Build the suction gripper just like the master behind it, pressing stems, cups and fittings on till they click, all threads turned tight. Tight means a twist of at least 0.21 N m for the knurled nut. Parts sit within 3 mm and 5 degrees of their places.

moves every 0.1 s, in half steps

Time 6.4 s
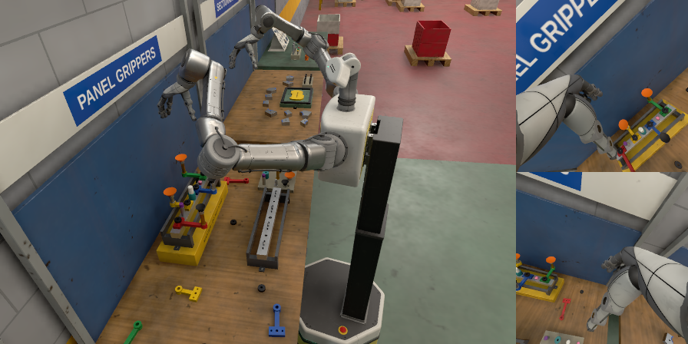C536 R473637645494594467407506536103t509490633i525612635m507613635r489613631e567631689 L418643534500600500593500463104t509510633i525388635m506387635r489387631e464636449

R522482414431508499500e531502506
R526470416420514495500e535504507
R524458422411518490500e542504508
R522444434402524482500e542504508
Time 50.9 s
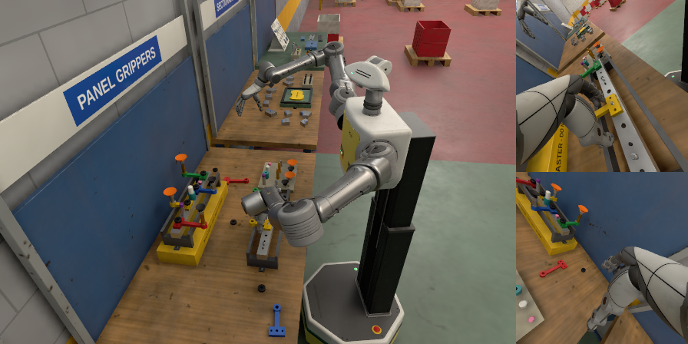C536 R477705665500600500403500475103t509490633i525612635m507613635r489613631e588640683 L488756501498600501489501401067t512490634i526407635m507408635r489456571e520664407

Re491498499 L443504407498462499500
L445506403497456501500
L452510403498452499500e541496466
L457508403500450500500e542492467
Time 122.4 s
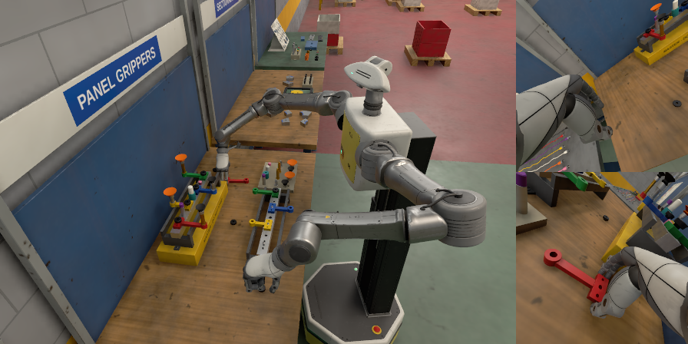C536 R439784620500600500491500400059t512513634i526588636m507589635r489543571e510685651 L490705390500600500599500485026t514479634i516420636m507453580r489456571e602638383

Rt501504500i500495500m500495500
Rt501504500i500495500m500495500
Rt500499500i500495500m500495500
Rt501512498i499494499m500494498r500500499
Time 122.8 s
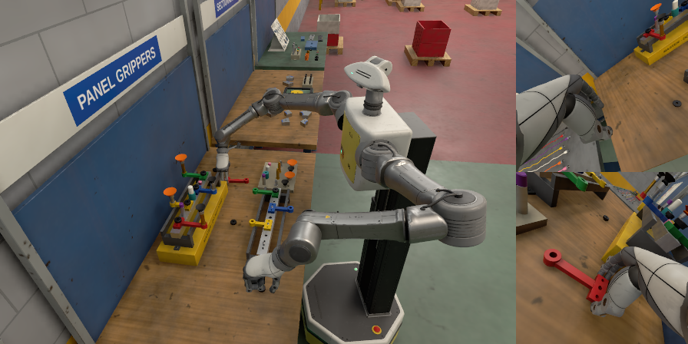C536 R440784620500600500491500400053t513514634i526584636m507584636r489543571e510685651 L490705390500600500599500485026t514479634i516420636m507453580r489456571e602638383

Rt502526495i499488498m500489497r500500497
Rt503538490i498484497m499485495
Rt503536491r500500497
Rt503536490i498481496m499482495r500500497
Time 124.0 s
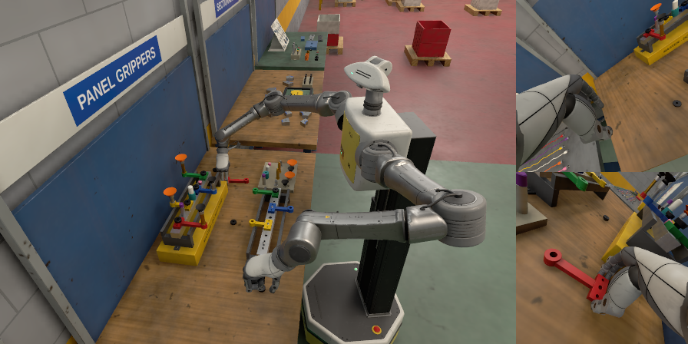C536 R439784620500600500492500400050t513518634i525584635m507584635r489545561e512689652 L490705390500600500599500485026t514479634i516420636m507453580r489456571e602638383

R503500502500500500500t503536490r500502499e516542505
Rt502536490e515544502
Rt502536490e514538499
Rt502536490
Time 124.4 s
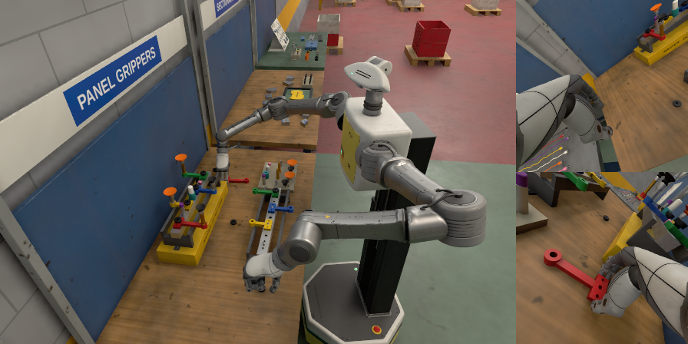C536 R440784620500600500492500400049t513518634i525584635m507584635r489547560e516696654 L490705390500600500599500485026t514479634i516420636m507453580r489456571e602639383

Rt502536490
Rt502536490
Rt502536490
Rt502536490
R503486499t502536490
R504464498t502536490
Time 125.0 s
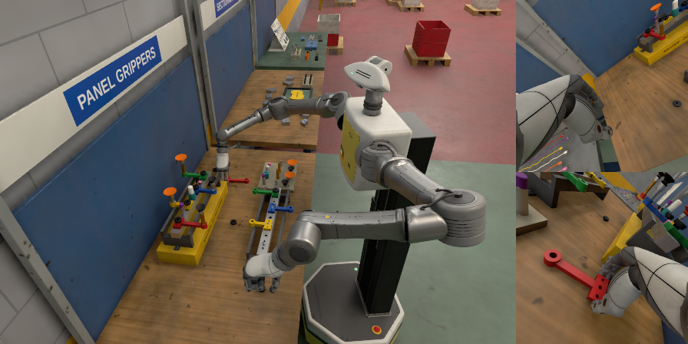C536 R440783620500600500492500400049t513518634i525584635m507584635r489547560e517696654 L490705390500600500599500485026t514479634i516420636m507453580r489456571e602638383

R505434491t502536490
R510408478t502536490
R519396455t502536490
R527398433500502500500t502536490e507440525
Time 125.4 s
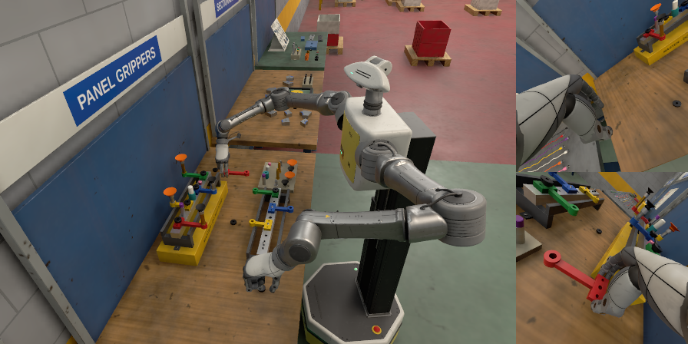C536 R442764613499600501491501400049t513518634i525584635m507584635r489547560e520687661 L490705390500600500599500485026t514479634i516420636m507453580r489456571e602638383

R533412415t501536490
R538424402498502499500t501536490
R541438392498502499500t501536490
R544450387498502499500t501536490e484476488
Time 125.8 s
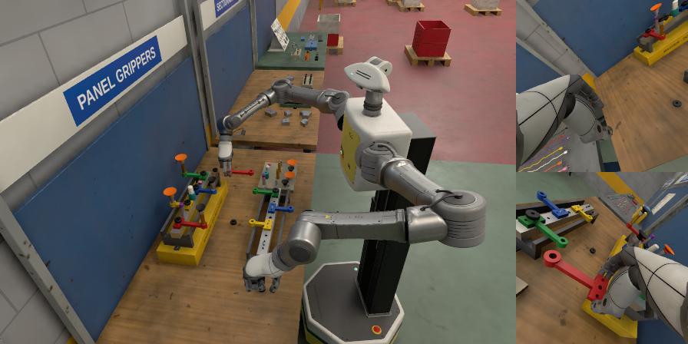C536 R450750592499600502490501401050t513518634i525584635m507584635r489547560e521677663 L490705390500600500599500485026t514479634i516420636m507453580r489456571e602639383

R546462384498504499500t501536490e479478484
R546468384t501536490
R547476382498502499500t501536490
R548482380498504499500t501536490
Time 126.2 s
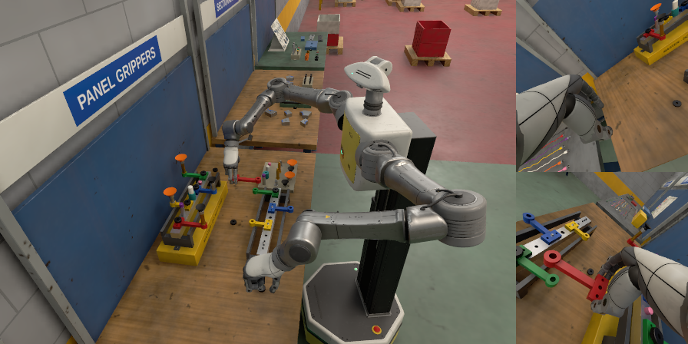C536 R459744567499600501487501401050t513518634i525584635m507584635r489547560e515674659 L490705390500600500599500485026t514479634i516420636m507453580r489456571e602639383

R548486380t501536490i499481497
R548490380498504499500t501536490
R548494380t501536490e454526439
R548498380497504501500t501536490e453530429
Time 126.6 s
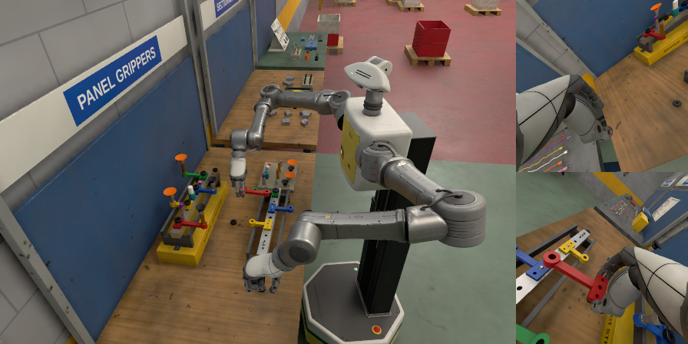C536 R469743542500600501485501401049t513518634i526584636m507584635r489547560e506678648 L490705390500600500599500485026t514479634i516420636m507453580r489456571e602639383

R548502380t501536490
R547506382t501536490
R548510380498502499500t501536490
R547512382498504499500t501536490
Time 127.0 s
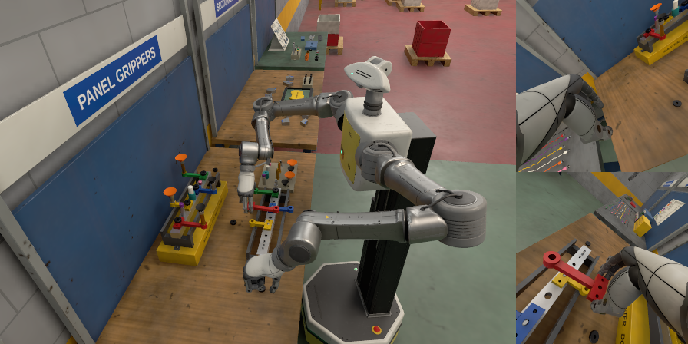C536 R478745516500600501483501401049t513518634i526584636m507584635r489547560e498686630 L490705390500600500599500485026t514479634i516420636m507453580r489456571e602639383

R546516384t501536490
R545522385499502502500t500536490
R544526396t500536490
R538530411t500536490
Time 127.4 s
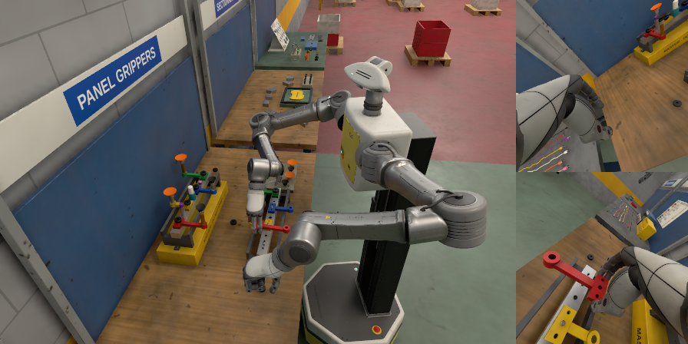C536 R487750492500600501482501402049t513518634i526584636m507584635r489547560e493696608 L490705390500600500599500485026t514479634i516420636m507453580r489456571e602639383

R527530433t500536490
R517532459t500536490e505528455
R510526483t500536490e504518477
R505512496t500536490e502508492
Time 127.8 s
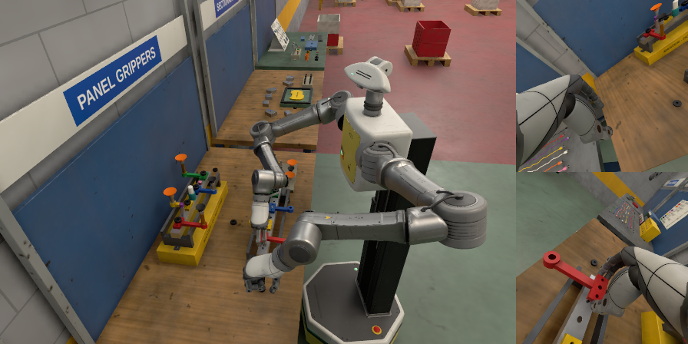C536 R491756484499600501482501402049t513518634i526584636m507584635r489547560e494702597 L490705390500600500599500485026t514479634i516420636m507453580r489456571e602639383

Rt500536490
Rt500536490
Rt500536490
Rt500536490
R501498503499500497500t500536490
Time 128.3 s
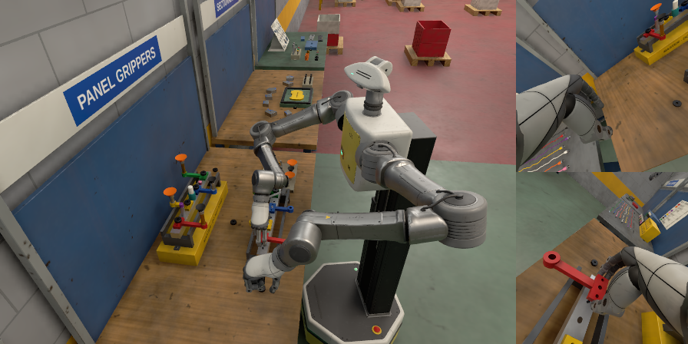C536 R490756484499600501482501402049t513518634i526584636m507584635r489547560e494703597 L490705390500600500599500485026t514479634i516420636m507453580r489456571e602639383

R498502503498500492500t500536490
R495504504496502486500t500536490i498481496
R496506502497502489500t500536490
R498508503499500495500t500536490
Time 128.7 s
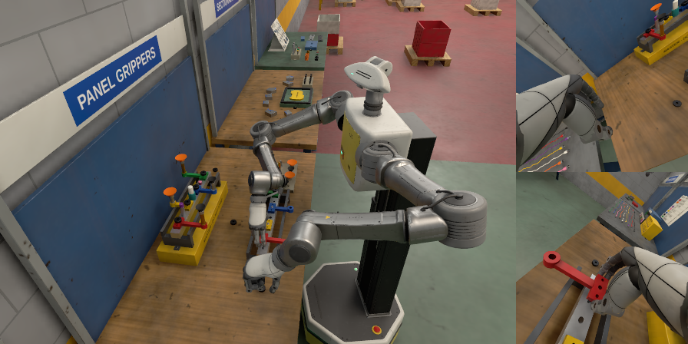C536 R490757484506600499481500402050t513518634i526584636m507584635r489547560e494703598 L490705390500600500599500485026t514479634i516420636m507453580r489456571e602639383

R503510502t500536490
R503510502t500536490
R503510502t500536490
R501508503t500536490
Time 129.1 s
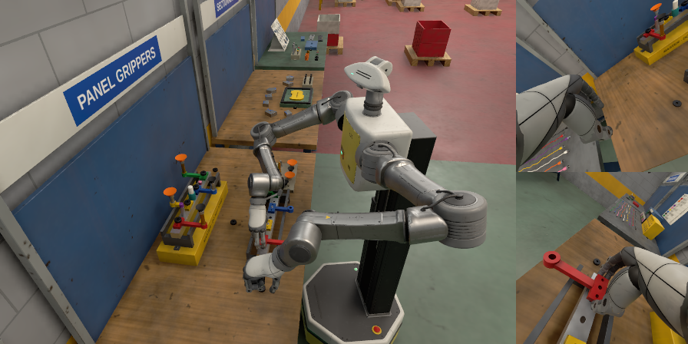C536 R490760484507600499481500402050t513518634i526584636m507584635r489547560e495704598 L490705390500600500599500485026t514479634i516420636m507453580r489456571e602639383

R501508503t500536490
R503510502t500536490
R503510502t500536490
R503510502t500536490
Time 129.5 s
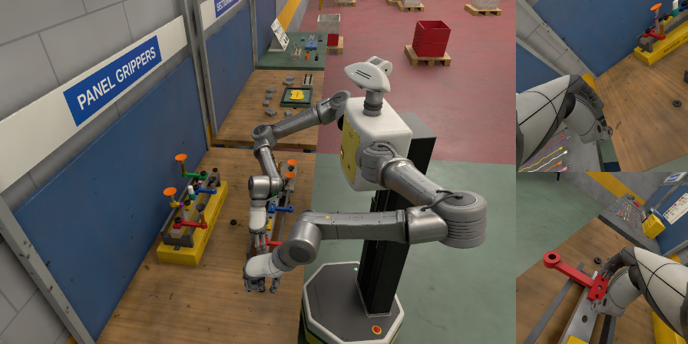C536 R490762484507600499481500402050t513518634i526584636m507584635r489547560e496706598 L490705390500600500599500485026t514479634i516420636m507453580r489456571e602639383

R502508504t500536490
R502508504t500536490
R502506501t500536490
R502504501t500536490
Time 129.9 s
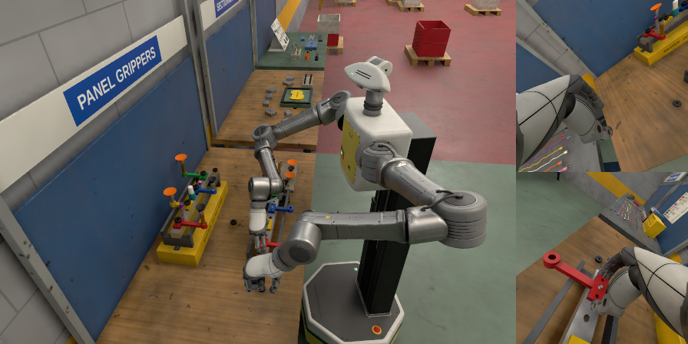C536 R490764484507600499481500402049t513517634i526583636m507583635r489547560e496707598 L490705390500600500599500485026t514479634i516420636m507453580r489456571e602639383

Rt500536490m500483496
Rt500537490
Rt500536490
R502498501500500500500t499536490
Rt499536490
Rt500537490
Rt500537490
Rt500537490
Rt500537490
Rt500537490
Rt500537490
Rt499528493i499486497m499487497
Rt499510499i500495500m500496500
Rt500499500i500501500m500501500
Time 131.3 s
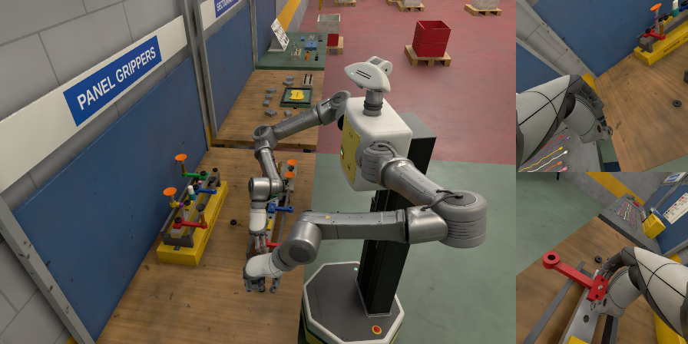C536 R490764484506600499481500402051t513516634i526583636m508583635r489547560e496707598 L490705390500600500599500485026t514479634i516420636m507453580r489456571e602639383

hold
Ri500501500m500501500
Rt500501500i500501500m500501500
Rt500498500i500503500m500503500
Rt499494499i500506499m500508500r500499503
Rt499493499i500506499m499510500r500497506
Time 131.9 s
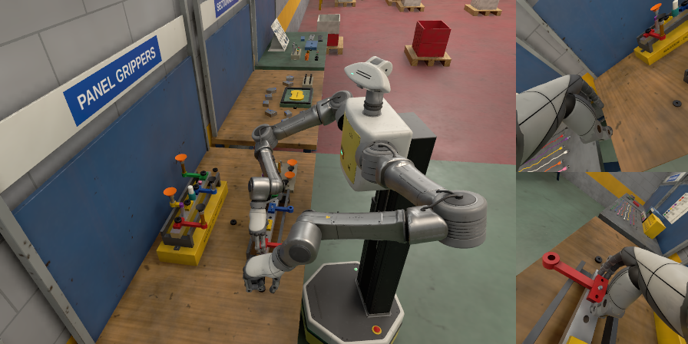C536 R490764484507600499481500402062t512511634i526589635m508589635r489546562e496707598 L490705390500600500599500485026t514479634i516420636m507453580r489456571e602639383

Rt499497500i499504500m499510500r500497507
Rm499507500r500498507
Rt500502501
Rm500502501r500500503
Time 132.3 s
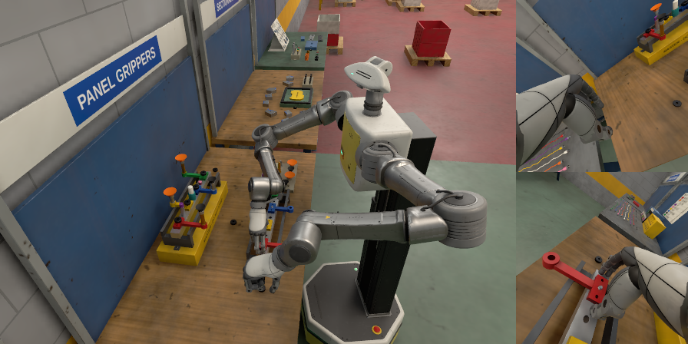C536 R490764484507600499481500402068t512510634i525592636m507597635r489543570e496707598 L490705390500600500599500485026t514479634i516420636m507453580r489456571e602639383

Rm500500501
Rm500499501r500500501
R502496504m500498501
R502484504
R502468504m500497500
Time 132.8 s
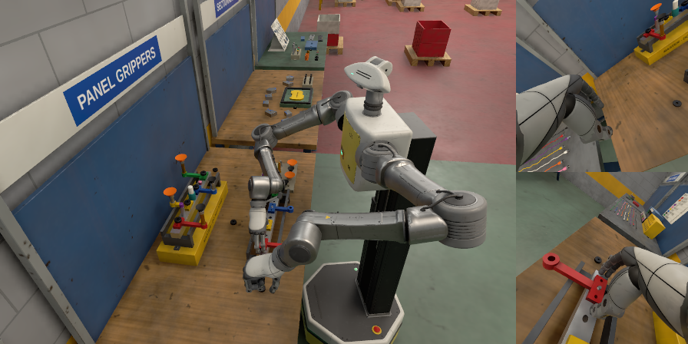C536 R490762484507600499481500402067t512510634i525592636m507595636r489543571e496707598 L490705390500600500599500485026t514479634i516420636m507453580r489456571e602639383

R502460501m500497500
R502462501m500497500
R503476502m500497500
R503488502
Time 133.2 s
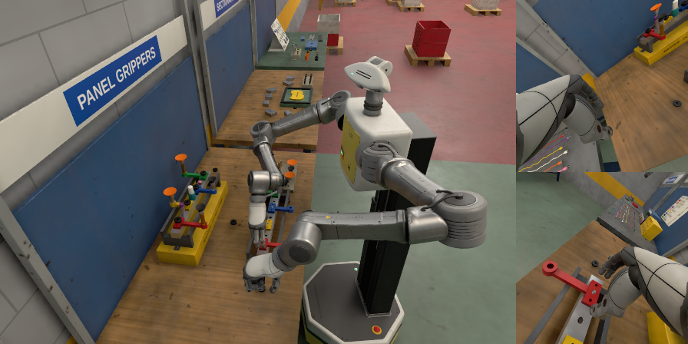C536 R490756484507600499481500402065t512510634i525592636m506592636r489543571e494703598 L490705390500600500599500485026t514479634i516420636m507453580r489456571e602639383

hold
hold
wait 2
R503500502
R502500504
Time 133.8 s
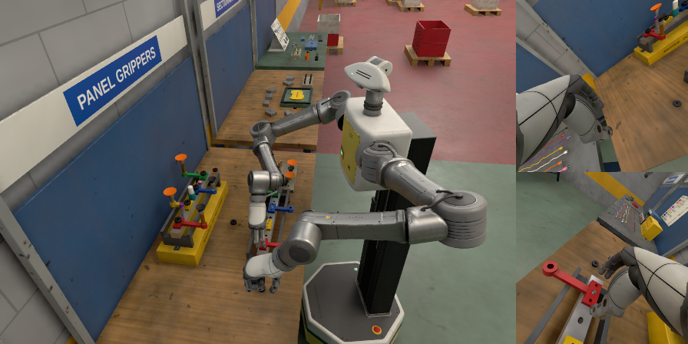C536 R490756484507600499481500402065t512510634i525592636m506591636r489543571e494703598 L490705390500600500599500485026t514479634i516420636m507453580r489456571e602639383

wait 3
Ri500501500m500499499
Rt499496500i498506501m499488496
Rt498488501i495513501m499467479
Rt497483499i493517499m500461459
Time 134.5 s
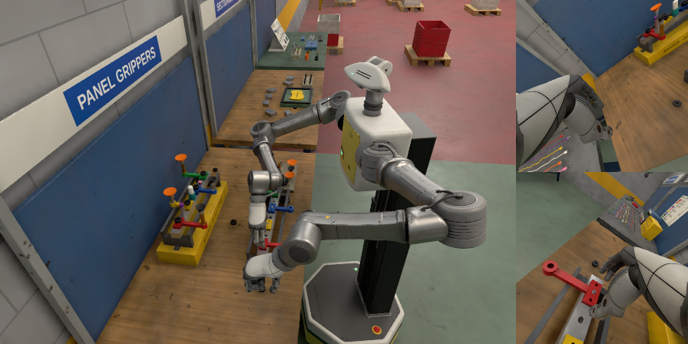C536 R490756484507600499481500402066t511505635i523599637m506576629r489543571e494703598 L490705390500600500599500485026t514479634i516420636m507453580r489456571e602639383

Rt498485498i493513497m501471455
Rt499491498i496507498
Ri498503499
Rm500499494
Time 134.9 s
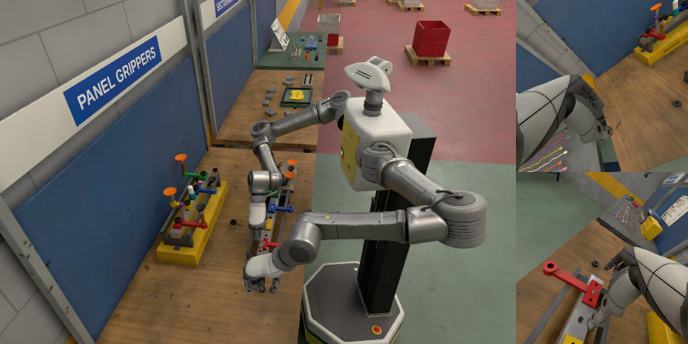C536 R490756484507600499481500402073t509490633i517613634m507547585r489543571e494703598 L490705390500600500599500485026t514479634i516420636m507453580r489456571e602639383

Rm500500495
R499490509t501506501i500496501
R493478524t502509501i500493501
R484466548500502500500t502511501i500491501
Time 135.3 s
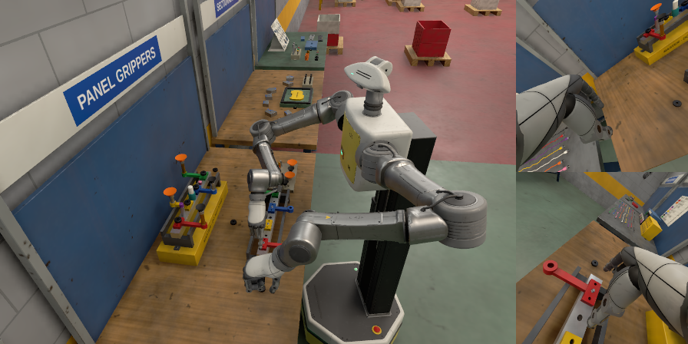C536 R489754486507600499481500402065t510495634i516606636m507547580r489543571e494701600 L490705390500600500599500485026t514479634i516420636m507453580r489456571e602639383

R471462574500504500500t502511500i500493499
R462464594500508500500t502510500
R459468608502512501500t502509500i500498498
R457472611502516501500t502509500i500497499
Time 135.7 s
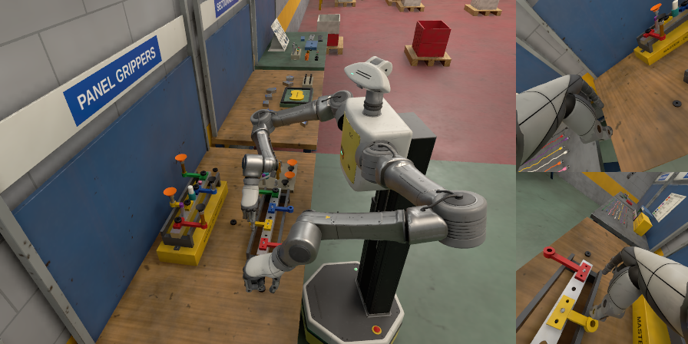C536 R481747504506600498476500403048t512508634i517598636m507547580r489543571e495695617 L490705390500600500599500485026t514479634i516420636m507453580r489456571e602639383

R456476613502518501500t502510500i500493500
R456480613500520500500t502509500i500490500e528462588
R456482613502520501500t502508500i500489500e533464584
R456484613502522501500t500501500i499489500e537468579
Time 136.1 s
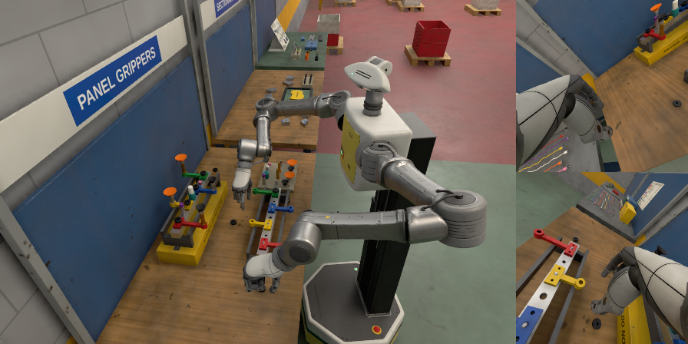C536 R471743527505600498462500407032t513519634i517588636m507547580r489543571e502688637 L490705390500600500599500485026t514479634i516420636m507453580r489456571e602639383

R456486613502524501500t500501500i500495500e542476575
R456488613502526501500i500495500e543476569
R457490611502526501500
R455492610502526501500t500499500i500499500
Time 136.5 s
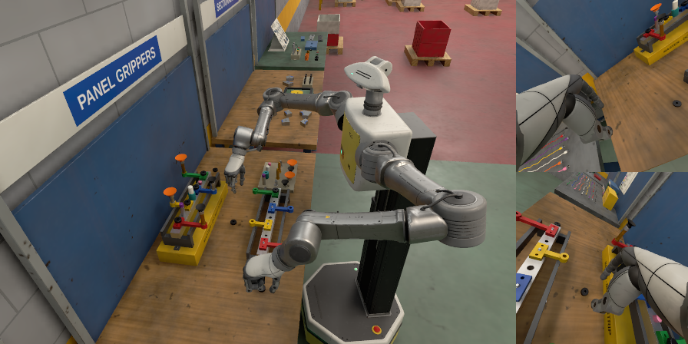C536 R462741550504600498446500416027t514520634i516581636m507547580r489543571e511683653 L490705390500600500599500485026t514479634i516420636m507453580r489456571e602639383

R455494610502526501500t501508499i501491499m500500499r500500499
R456496613502526501500t500501500i500499500m500500501r500500501
R456498613503526502500t500505499i500495499m500500501r500500501
R456502613503528502500t500498500i499503500m500500501r500500501
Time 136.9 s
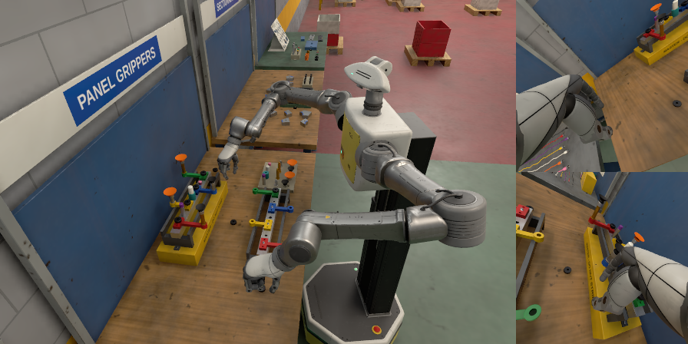C536 R452740574503600498431501427022t514523634i517577635m507547580r489543572e521679663 L490705390500600500599500485026t514479634i516420636m507453580r489456571e602639383

R457504611501528503500
R456506613501526503500e530486524
R456512613502526501500e524486518
R457516611503524502500e519490515 Le496500500
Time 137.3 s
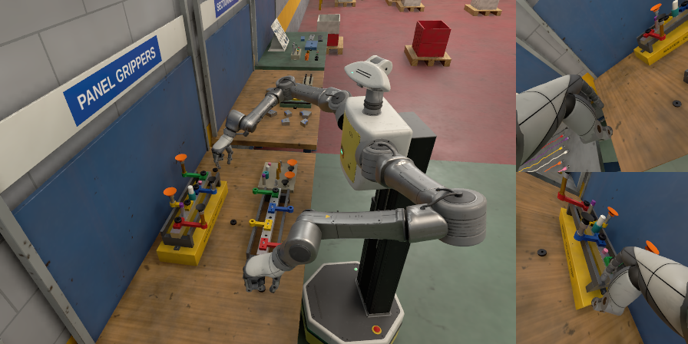C536 R442741597502600498418500442024t514522634i516579635m507547580r489543572e528676669 L490705390500600500599500485026t514479634i516420636m507453580r489456571e602638383

R458520609503524502500
R457522611503522502500
R456528608502522501500
R458540605502520501500
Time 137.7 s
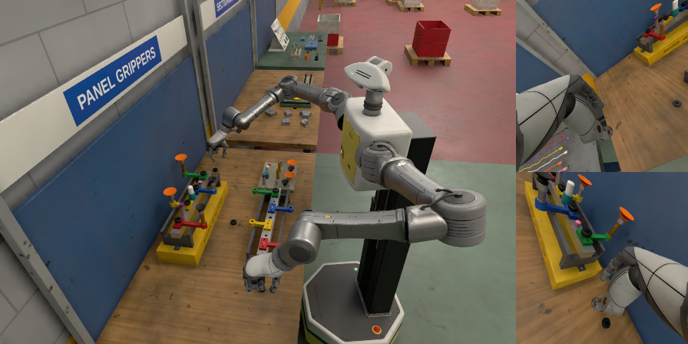C536 R432747620501600499410501456024t514522634i516579635m507547580r489543572e531676671 L490705390500600500599500485026t514479634i516420636m507453580r489456571e602638383

R460548602502518501500
R464560595503516502500
R467572585502514504500
R474580566
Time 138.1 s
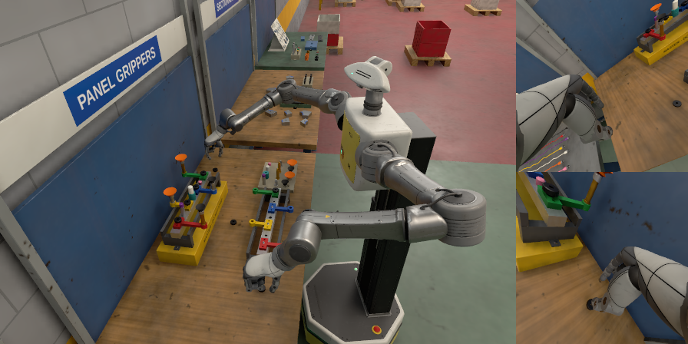C536 R424759640501600500406501467024t514522634i516579635m507547580r489543572e529682669 L490705390500600500599500485026t514479634i516420636m507453580r489456571e602638383

R483580546502504501500e477544473
R492572526e478538474
R497558510
R501536503
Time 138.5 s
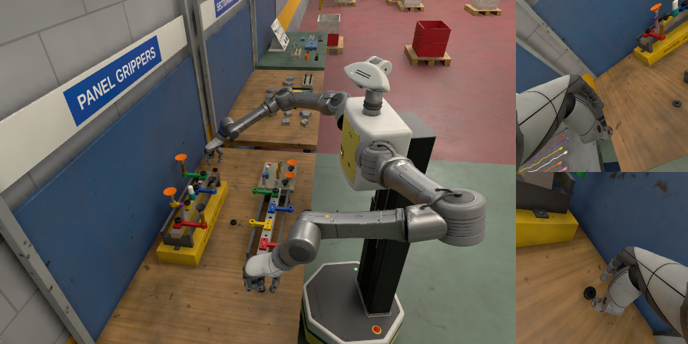C536 R421774647501600500405501469024t514522634i516579635m507547580r489543572e526690665 L490705390500600500599500485026t514479634i516420636m507453580r489456571e602638383

R502516501
hold
hold
hold
hold
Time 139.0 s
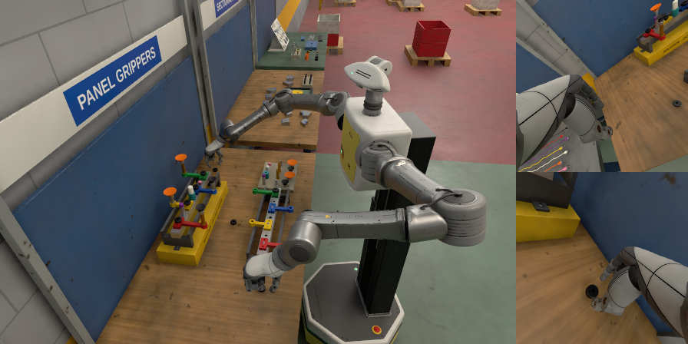C536 R421776647501600501405501469024t514522634i516579635m507547580r489543572e525692664 L490705390500600500599500485026t514479634i516420636m507453580r489456571e602638383

hold
R502496497
hold
hold
hold
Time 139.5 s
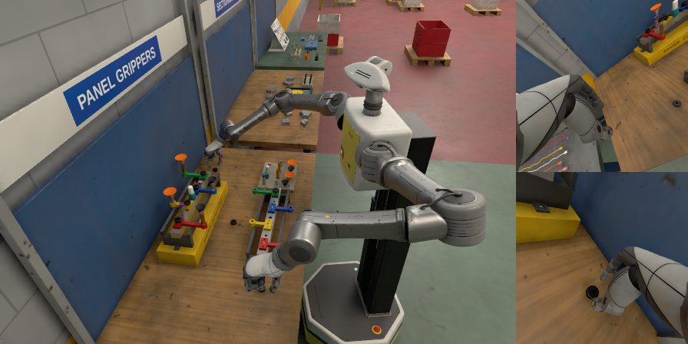C536 R421776646500600501405501469024t514522634i516579635m507547580r489543572e525691664 L490705390500600500599500485026t514479634i516420636m507453580r489456571e602638383

R501516498499500502500
R501532498
R503540499
R503532499
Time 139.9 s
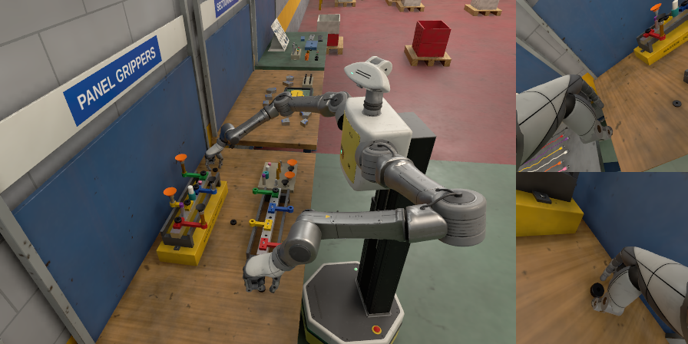C536 R421783646500600500405500469024t514522634i516579635m507547580r489543572e524695662 L490705390500600500599500485026t514479634i516420636m507453580r489456571e602638383

R503518499
hold
hold
Rt500501500i500499500
R502498501t501504500i500496500
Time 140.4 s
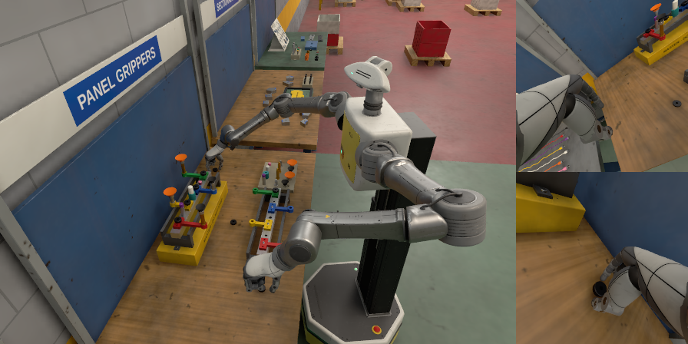C536 R421784646500600500405500469024t514522634i516579635m507547580r489543572e524697661 L490705390500600500599500485026t514479634i516420636m507453580r489456571e602638383

hold
Rt501504500i500496500
Rt501503500i500496500
Ri500496500
